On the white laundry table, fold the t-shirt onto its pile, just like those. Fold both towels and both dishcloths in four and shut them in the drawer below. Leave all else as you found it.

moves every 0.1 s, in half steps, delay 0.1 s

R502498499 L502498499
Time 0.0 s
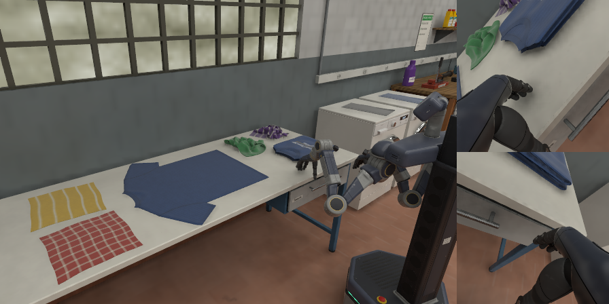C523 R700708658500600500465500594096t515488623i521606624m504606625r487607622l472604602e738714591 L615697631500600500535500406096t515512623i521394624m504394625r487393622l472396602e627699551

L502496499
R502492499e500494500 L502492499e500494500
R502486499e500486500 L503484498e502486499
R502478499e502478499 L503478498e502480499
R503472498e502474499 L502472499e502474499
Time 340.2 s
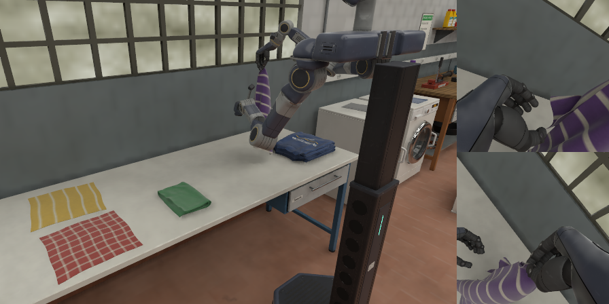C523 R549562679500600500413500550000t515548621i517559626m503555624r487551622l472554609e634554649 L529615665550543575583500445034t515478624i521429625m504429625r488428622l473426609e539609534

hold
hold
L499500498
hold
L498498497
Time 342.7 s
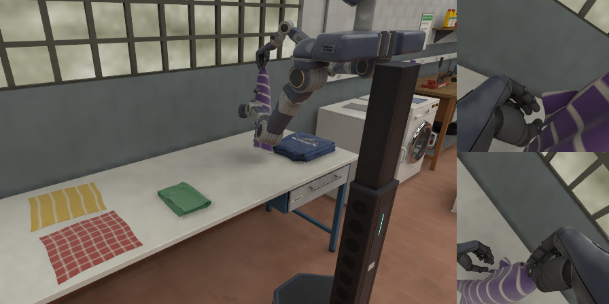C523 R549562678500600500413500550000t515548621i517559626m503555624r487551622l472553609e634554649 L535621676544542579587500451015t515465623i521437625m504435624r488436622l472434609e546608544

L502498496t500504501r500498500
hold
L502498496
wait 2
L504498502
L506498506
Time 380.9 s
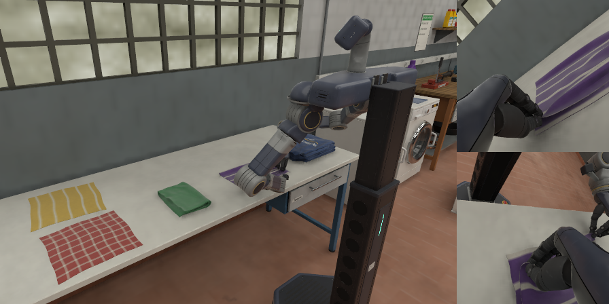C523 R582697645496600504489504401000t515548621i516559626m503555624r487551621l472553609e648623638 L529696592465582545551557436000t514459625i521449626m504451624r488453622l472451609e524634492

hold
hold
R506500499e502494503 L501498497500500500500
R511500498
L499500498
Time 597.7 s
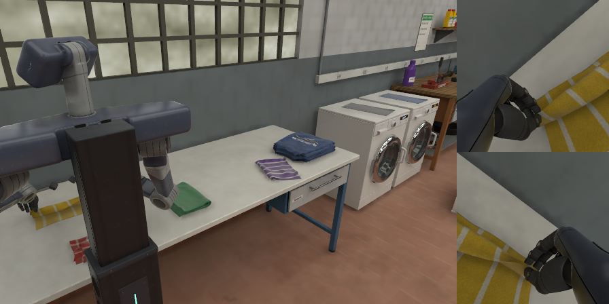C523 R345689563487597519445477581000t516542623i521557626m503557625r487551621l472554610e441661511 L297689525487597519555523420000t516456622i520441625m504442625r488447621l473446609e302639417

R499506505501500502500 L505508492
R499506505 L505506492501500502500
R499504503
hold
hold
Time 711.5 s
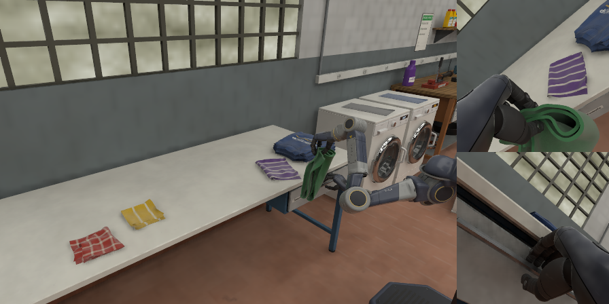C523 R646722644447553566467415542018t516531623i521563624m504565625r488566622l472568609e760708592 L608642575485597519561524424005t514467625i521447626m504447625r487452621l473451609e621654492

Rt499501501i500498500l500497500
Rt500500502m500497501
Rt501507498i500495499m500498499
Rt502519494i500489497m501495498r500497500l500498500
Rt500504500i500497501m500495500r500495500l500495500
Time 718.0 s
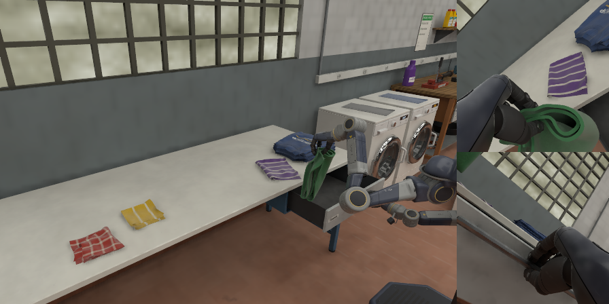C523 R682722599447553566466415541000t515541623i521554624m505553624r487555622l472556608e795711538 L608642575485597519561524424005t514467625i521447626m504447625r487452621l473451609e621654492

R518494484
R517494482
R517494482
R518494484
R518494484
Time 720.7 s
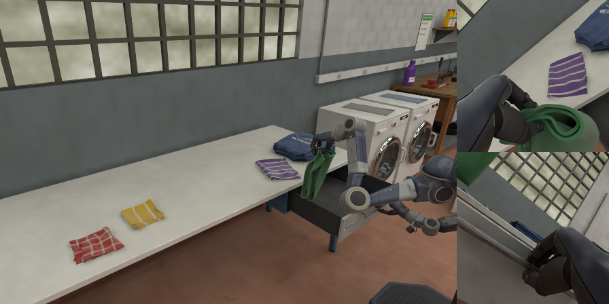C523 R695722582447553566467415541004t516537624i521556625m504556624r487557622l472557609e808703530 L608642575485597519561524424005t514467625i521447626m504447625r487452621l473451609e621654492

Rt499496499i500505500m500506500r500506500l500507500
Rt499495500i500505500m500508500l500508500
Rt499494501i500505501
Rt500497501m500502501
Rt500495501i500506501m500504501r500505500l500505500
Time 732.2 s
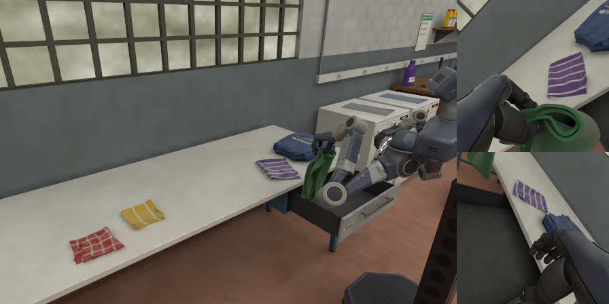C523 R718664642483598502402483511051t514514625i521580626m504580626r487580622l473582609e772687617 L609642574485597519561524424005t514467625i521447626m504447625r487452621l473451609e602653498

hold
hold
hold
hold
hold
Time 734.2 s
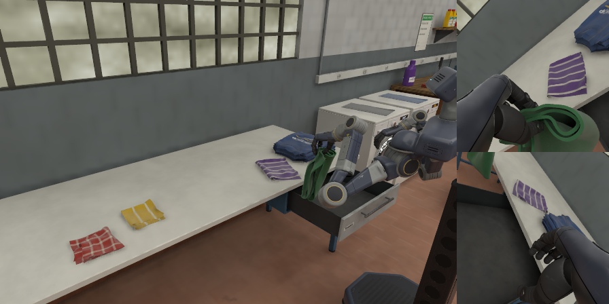C523 R718664642483598502402483511051t514514625i521580626m504580626r487580622l473582609e772687617 L609642574485597519561524424005t514467625i521447626m504447625r487452621l473451609e602653498

hold
hold
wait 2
R505502501500498500500 L506502506498514501500e503498486
R509504504501496502500e513498494 L511506514497528499500e506498475
R511504503501494502500e519498493 L511508519497532499500e505504485
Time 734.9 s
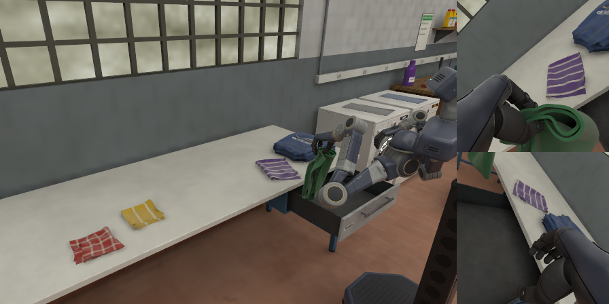C523 R718664643483598502402483510051t514514625i521580626m504580626r487580622l473582609e772687617 L609642575486597519558524422005t514467625i521447626m504447625r487452621l473451609e602653497

R511504503e516498495 L511508519496532500500
R509504504500496500500e514498496 L511508519495534499500
R509504504499494503500e514496496 L513508518496534498500
R511504503499494503500e515496493 L513508518497532499500
R512504504500494500500e513496494 L513508518497532499500
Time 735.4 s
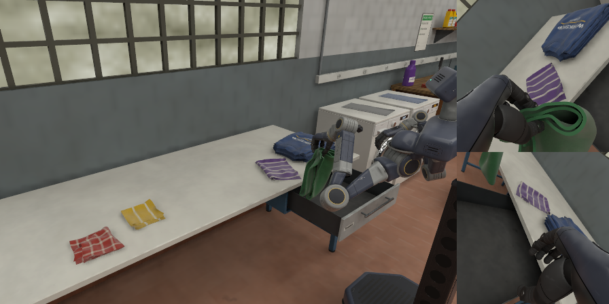C523 R720666644481598501402481505051t514514625i521580626m504580626r487580622l473582609e776686615 L612645581493598518530519407005t515467625i521447626m504447625r487452621l473451609e603655496

R512504504500494500500e514496496 L511508519497532499500
R509504504501496502500e516496495 L511508519497532499500
R509504504501496502500e516496495 L511508519496532500500
R511504503501496502500e514496496 L513508518496534500500r500501500
R511504503500494500500e514496496 L513508518497534499500
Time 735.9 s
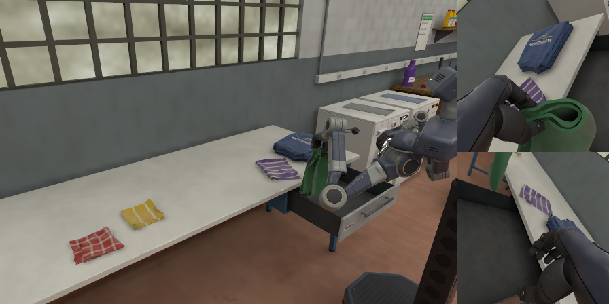C523 R723667645480598500402480501051t514514625i521580626m504580626r487580622l473582609e781685614 L615647586498599516501516401005t516467625i521447627m504447625r487452621l473451609e603657501

R511504503500494500500e514494496 L511508519497532499500
R509504504501496502500e514494496 L511508519496532500500
R510504505499496503500e514496496 L513508518496532500500
R509504504500494500500e515494498 L511508519496532500500
R509504504500496500500e514492496 L510512517496532500500
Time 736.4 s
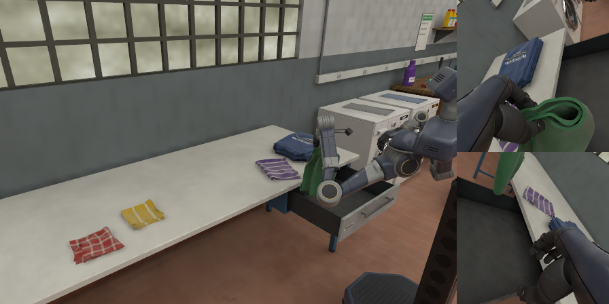C523 R725668647479598499402479496051t514514625i521580626m504580626r487580622l473582609e785684612 L619650592503599512469512406005t517467625i521446627m504448625r487453621l473451609e602656508

R507502500 L507528512497528499500
L504544507498524501500
L500552504498522501500
L500554504498522501500
L500554504498522504500
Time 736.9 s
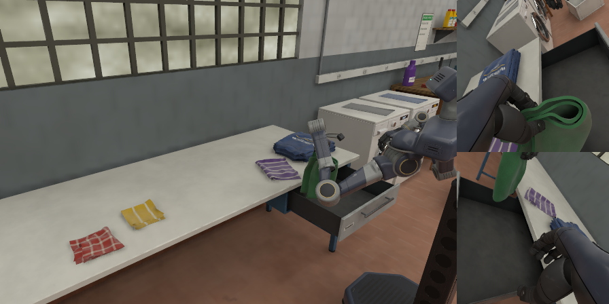C523 R727669647479598499402479494051t514514625i521580626m504580626r487580622l473582609e786683612 L620659595505600508446510416005t517467625i521446627m504448625r487453621l473451609e603660512

L500552504498522504500
L502552503498524501500t500474490e506512506
L502552503498524501500
L500552504499522503500
L500550504498520504500
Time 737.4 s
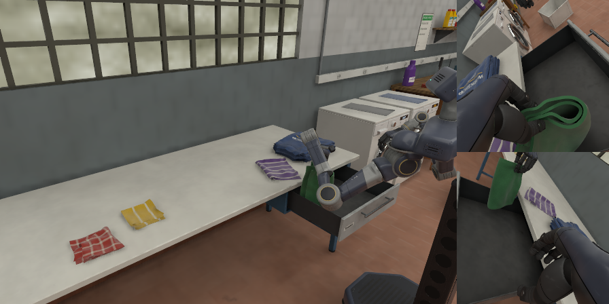C523 R727669647479598499402479494051t514514625i521580626m504580626r487580622l473582609e786683612 L620675597505600505429507430005t518467625i521446627m504448625r487453621l473451609e606665514

L501530502498512501500
hold
hold
hold
hold
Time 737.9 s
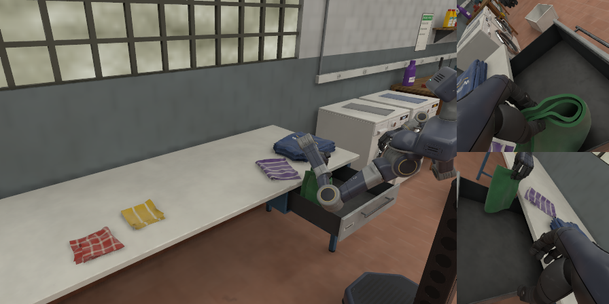C523 R727669647479598499402479494051t514514625i521580626m504580626r487580622l473582609e786683612 L620682597505600504422506437005t518467625i521446627m504448625r487453621l473451609e607667515

hold
L500496500
hold
hold
hold
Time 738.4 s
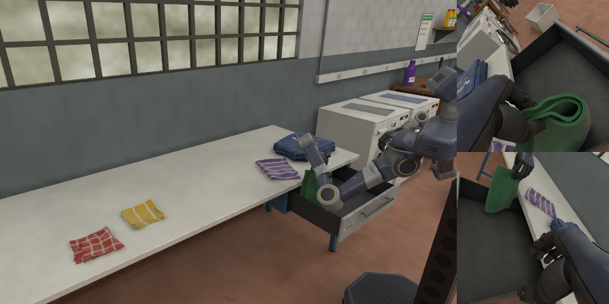C523 R727669647479598499402479494051t514514625i521580626m504580626r487580622l473582609e786683612 L620681598504600504422506437005t518467625i521446627m504448625r487453621l473451609e607667515

hold
hold
hold
hold
hold
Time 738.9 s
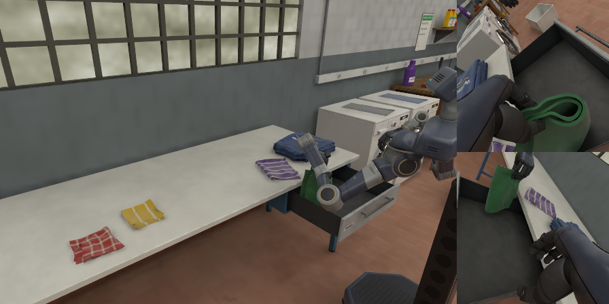C523 R727669647479598499402479494051t514514625i521580626m504580626r487580622l473582609e786683612 L620681598504600504422506437005t518467625i521446627m504448625r487453621l473451609e607667515

hold
hold
hold
hold
hold
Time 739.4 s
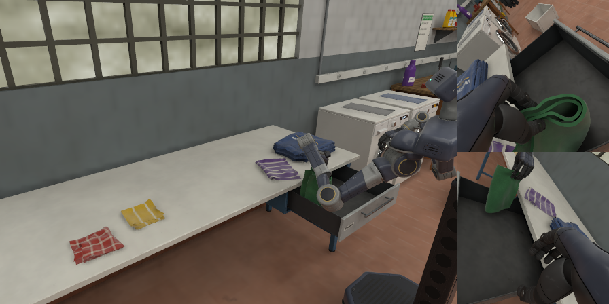C523 R727669647479598499402479494051t514514625i521580626m504580626r487580622l473582609e786683612 L620682598504600504422506437005t518467625i521446627m504448625r487453621l473451609e607667515

hold
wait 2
L504508502499502503500
L509518506498502504500
L511522507498500504500
L513522506498500504500
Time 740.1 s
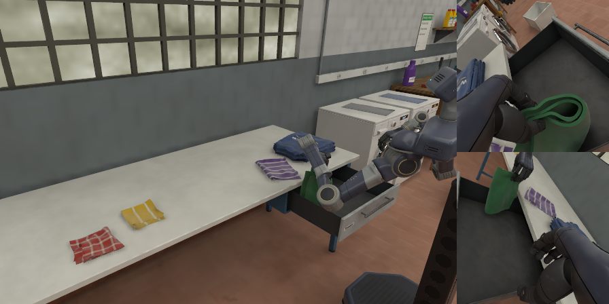C523 R727669647479598499402479494051t514514625i521580626m504580626r487580622l473582609e786683612 L621684599503600502422504438005t518467625i521446627m504448625r487453621l473451609e607667516

L512520504496500505500
L511520507
L517518513498500504500
L524516516496500505500
L525516518497500507500e499494517
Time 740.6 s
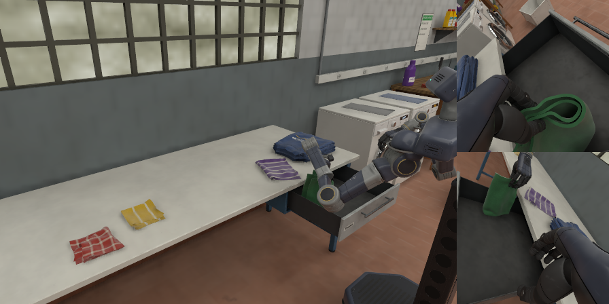C523 R727669647479598499402479494051t514514625i521580626m504580626r487580622l473582609e786683612 L625690602499600499422499438005t518467625i521446627m504448625r487453621l473451609e609669518

L525516518497500507500
L524516516496500505500
L525516518496500505500
L525516518496500505500
L525516518496500505500
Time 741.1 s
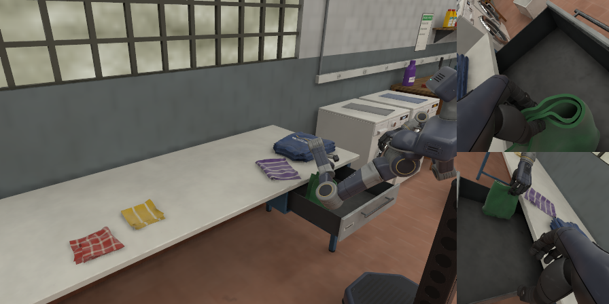C523 R727669647479598499402479494051t514514625i521580626m504580626r487580622l473582609e786683612 L631695607494600495422492438005t518467625i521446627m504448625r487453621l473451609e609668523

L525516518497500507500
L524516516497500507500
L524516516496500505500
L525518518494500506500
L524520516495500508500
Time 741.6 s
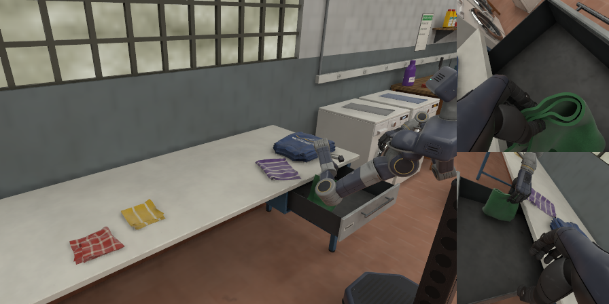C523 R727669647479598499402479494051t514514625i521580626m504580626r487580622l473582609e786683612 L638700612489599491423486438005t518467625i521446627m504448625r487453621l473451609e610668530

L524520516495500508500
L524520516495500508500
L522520517495500508500e503490531
L524520516494500509500
L522520517494500509500
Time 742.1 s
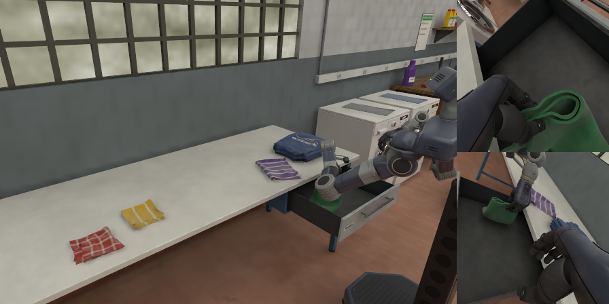C523 R727669647479598499402479494051t514514625i521580626m504580626r487580622l473582609e786683612 L644706617482597485424477439005t518467625i521446627m504448625r487453621l473451609e612667538

L522520517495500508500
L521520515495500508500
L514512508
hold
hold
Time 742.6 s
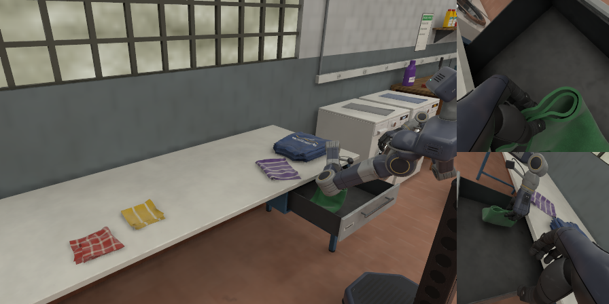C523 R727669647479598499402479494051t514514625i521580626m504580626r487580622l473582609e786683612 L649711621476595481426470440005t518467625i521446627m504448625r487453621l473451609e614666546

hold
hold
hold
hold
hold
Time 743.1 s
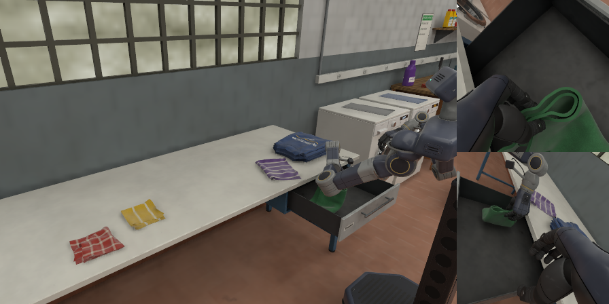C523 R727669647479598499402479494051t514514625i521580626m504580626r487580622l473582609e786683612 L649711621477595482426470440005t518467625i521446627m504448625r487453621l473451609e614666545

hold
hold
hold
hold
L509510506498500504500
L517520513494500506500
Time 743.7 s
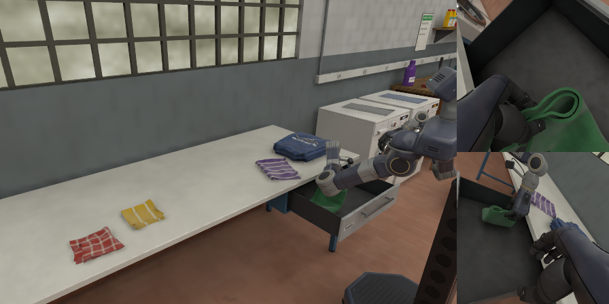C523 R727669647479598499402479494051t514514625i521580626m504580626r487580622l473582609e786683612 L649711621476595481426470440005t518467625i521446627m504448625r487453621l473451609e614666545

L521524515494500509500
L523526514494500509500
L523526514495500508500
L521524515495500508500
L521524515495500508500
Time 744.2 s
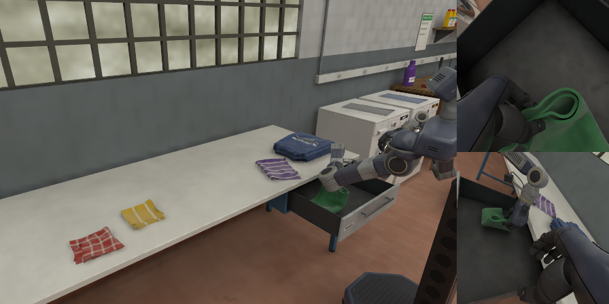C523 R727669647479598499402479494051t514514625i521580626m504580626r487580622l473582609e786683612 L655718625470592476428461442004t518467625i521446627m504448625r487453621l473451609e619665554

L521524515495500508500
L521524515495500508500
L521524515495500508500
L517522513494500506500
L514520508496500505500
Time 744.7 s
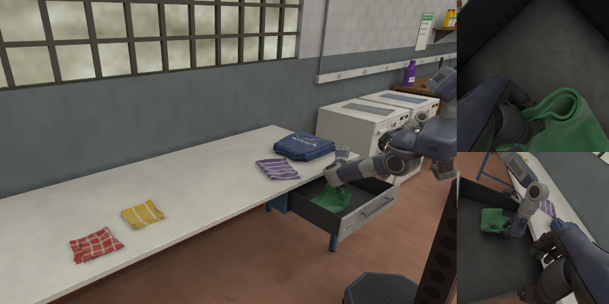C523 R727669647479598499402479494051t514514625i521580626m504580626r487580622l473582609e786683612 L660725630463588470431453445004t517467625i521446627m504448625r487453621l473451609e626664562

L514520508496500505500
L514522508497500507500
L512520509499500505500e521494520
L512520509498500504500e521492520
L512520509496500505500
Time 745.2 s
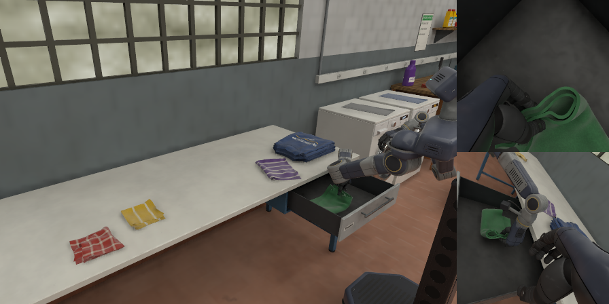C523 R727669647479598499402479494051t514514625i521580626m504580626r487580622l473582609e786683612 L664731633459585467434448446004t517467625i521446627m504448625r487453621l473451609e633663568

L514520508496500505500
L514520508496500505500
L511518507498500504500
L508510505499502503500
hold
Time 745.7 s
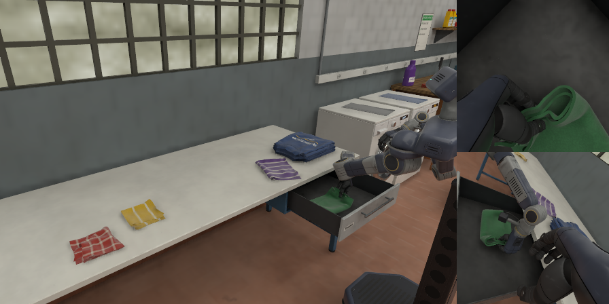C523 R727669647479598499402479494051t514514625i521580626m504580626r487580622l473582609e786683612 L667737635456582464436443449005t517467625i521446627m504448625r487453621l473451609e641662573

hold
hold
hold
Lt500475491i499515494
L502498499502500499500t499482494i500509496m500501499r500496500l499496500
L503498501t498493498i500498499m500495500r500493500l500493500
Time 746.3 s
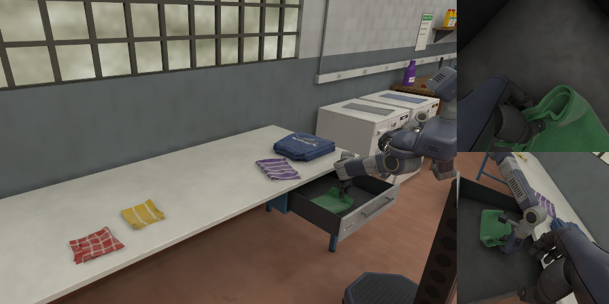C523 R727669647479598499402479494051t514514625i521580626m504580626r487580622l473582609e786683612 L667737635455582465436443449005t518467625i521447626m504448625r487453621l473451609e642662574

L503498501t497497499i500496499m500495500r500493500l500491500
L503498501501500497500t497502499i499493498m500491500r500489500l500488500
L503498501t497501499i500497498m500495500r500492500l500494500
L502498499502500499500t498506499i500493498m500491500r500491500l500493500
L502498499502500499500i500494499m500496500l500495500
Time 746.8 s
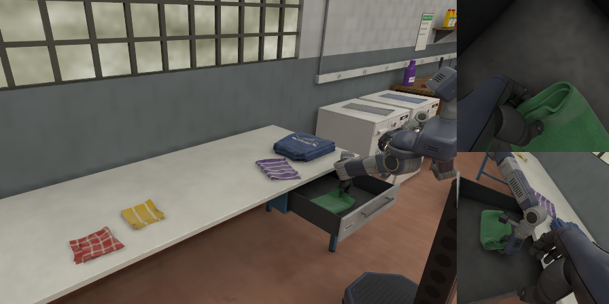C523 R727669647479598499402479494051t514514625i521580626m504580626r487580622l473582609e786683612 L668737636457583465435444448015t515468624i521438625m504438625r487439621l473438609e642662574

L502498499502500499500t499508500i500493500m500496500r500494500l500493500
L504498500502500499500t500504500i500497501r500496500l500495500
L509498504504500495500t501501500i500500501
L515498510505500492500
L516498511506500491500r500499500
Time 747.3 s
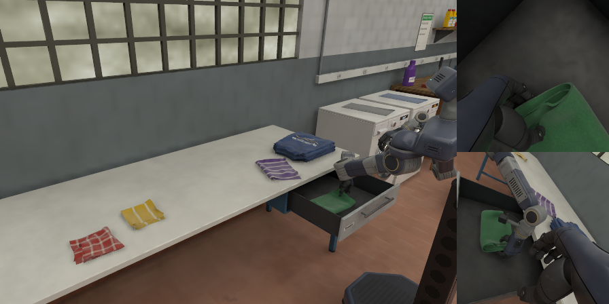C523 R727669647479598499402479494051t514514625i521580626m504580626r487580622l473582609e786683612 L670737637459585467433447447028t515475624i521431625m504432625r487432621l473430609e642663574

L517496513508500493500l500499500
L516498511508498493500
L516498511506500491500t500501500m500499500
L516498511506500491500
L516500511508500493500i500499500r500499500
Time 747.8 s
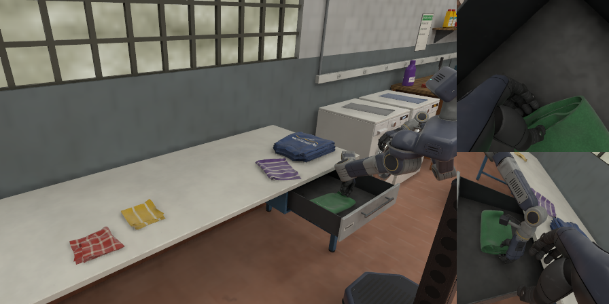C523 R727669647479598499402479494051t514514625i521580626m504580626r487580622l473582609e786683612 L675737642466590472430456444027t515474624i521432625m504432625r487432621l473429609e643664574

L516500511508500493500
L516496511506500491500t500502500i500497500m500498500r500497500l500497500
L512482504508496490500
L509466499511494487500t500504500i500496500m500496500r500496500l500496500
L505460497512492486500e463504478
